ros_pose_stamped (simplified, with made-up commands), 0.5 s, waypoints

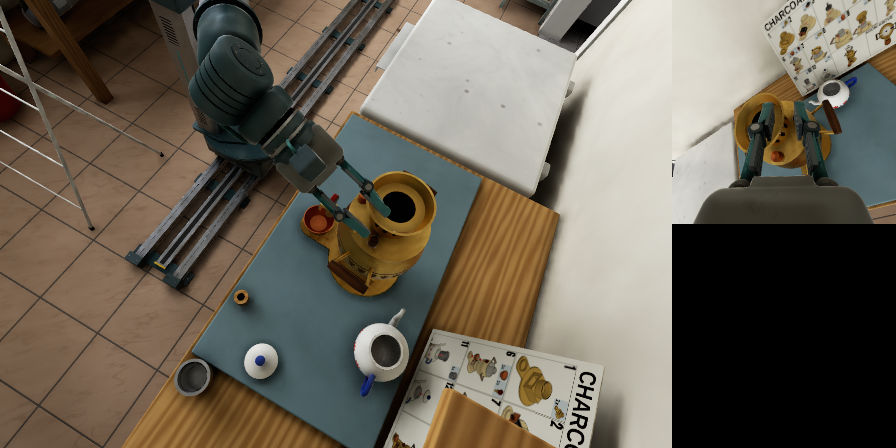R 736 -627 317, 88 -5 -47, -29 -85 -44, 26. Camera 746 -832 718, -10 39 -91, 88 47 11
pose: {position: {x: 0.7358, y: -0.6267, z: 0.3166}, orientation: {x: -0.821, y: 0.246, z: -0.501, w: 0.118}}
gripper: {position: 0.0257}

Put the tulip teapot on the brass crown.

pose: {position: {x: 0.8048, y: -0.7006, z: 0.2869}, orientation: {x: -0.856, y: 0.135, z: -0.491, w: 0.091}}
gripper: {position: 0.0822}
